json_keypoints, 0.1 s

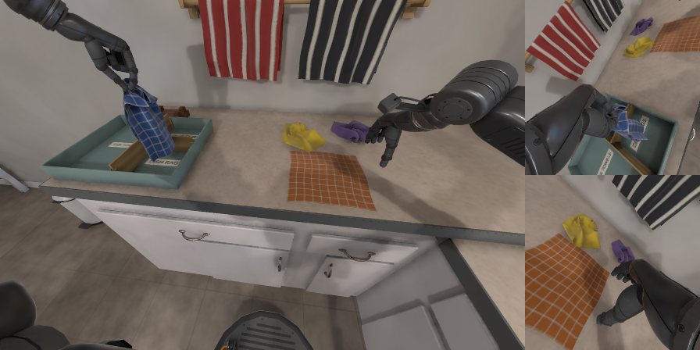R 531 -246 138, 5 0 -100, 100 6 5, 85, tips 15 -3 125, 22 96 126, 4 97 126, -13 97 122, -27 97 106. L 512 413 286, -1 0 -100, -82 57 1, 0, tips 13 -41 122, 17 -54 123, 7 -45 62, -10 -43 56, -22 -42 51. Base. Head 8 42. Camera 93 12 428, 71 10 -70, 14 -99 0
{"right": {"points": [524.6, -245.6, 257.7, 478.7, -249.3, 135.1, 583.2, -242.5, 140.6], "thumb": [14.5, -3.2, 124.7], "index": [21.5, 96.3, 125.5], "middle": [3.8, 97.1, 125.5], "ring": [-12.9, 97.3, 122.0], "little": [-27.3, 96.9, 106.1]}, "left": {"points": [512.9, 412.3, 405.7, 504.0, 418.4, 285.7, 520.5, 407.1, 285.6], "thumb": [13.1, -41.4, 122.3], "index": [16.8, -53.5, 123.4], "middle": [6.6, -45.5, 62.2], "ring": [-9.9, -43.0, 55.9], "little": [-21.6, -41.5, 51.3]}, "base": [0.0, 0.0, 0.000], "head": [0.139, 0.732]}

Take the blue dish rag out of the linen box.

{"right": {"points": [524.8, -245.4, 258.4, 479.1, -248.9, 135.8, 583.5, -242.1, 141.4], "thumb": [14.6, -3.1, 124.8], "index": [21.4, 95.8, 125.5], "middle": [3.8, 96.7, 125.5], "ring": [-12.8, 97.5, 122.0], "little": [-27.5, 97.4, 106.3]}, "left": {"points": [513.6, 395.9, 412.5, 504.2, 400.7, 292.5, 522.2, 391.9, 292.4], "thumb": [20.9, -76.9, 100.8], "index": [24.6, -19.2, 100.5], "middle": [6.6, -45.1, 62.7], "ring": [-10.0, -43.2, 55.5], "little": [-21.2, -41.5, 51.4]}}
